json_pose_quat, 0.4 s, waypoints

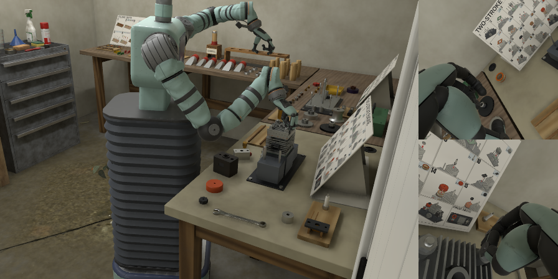R 494 -210 183, 5 -6 -100, 56 -82 8, 0, tips 17 47 80, 17 41 92, 5 38 53. L 420 221 364, 0 -1 -100, -91 42 0, 25, tips 14 -14 91, 13 -65 92, 5 -37 62. Base. Camera 257 -1465 694, -3 91 -41, 100 5 3
{"right": {"position": [0.494, -0.210, 0.183], "rotation": [0.036, 0.955, 0.296, 0.014], "gripper": 0.000, "thumb": [0.017, 0.047, 0.080], "index": [0.017, 0.041, 0.092], "middle": [0.005, 0.038, 0.053]}, "left": {"position": [0.420, 0.221, 0.364], "rotation": [0.003, 0.538, -0.843, 0.002], "gripper": 0.025, "thumb": [0.014, -0.014, 0.091], "index": [0.013, -0.065, 0.092], "middle": [0.005, -0.037, 0.062]}, "base": [0.000, 0.000, 0.000]}

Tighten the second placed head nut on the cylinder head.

{"right": {"position": [0.485, -0.211, 0.183], "rotation": [0.042, 0.971, 0.237, 0.010], "gripper": 0.002, "thumb": [0.015, 0.026, 0.090], "index": [0.015, 0.053, 0.091], "middle": [0.005, 0.036, 0.058]}, "left": {"position": [0.419, 0.221, 0.364], "rotation": [0.002, 0.538, -0.843, 0.002], "index": [0.013, -0.065, 0.091], "middle": [0.005, -0.037, 0.061]}, "base": [0.000, 0.000, 0.001]}
